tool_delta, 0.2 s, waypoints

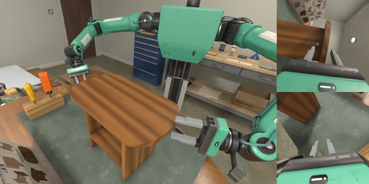R -278 424 695, 31 83 -45, -94 22 -25, 27. L 134 308 306, -96 0 27, 0 -100 0, 56. Base. Camera 772, 3 53 85, 100 -6 0

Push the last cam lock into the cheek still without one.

R462513517498478477500 B500500500
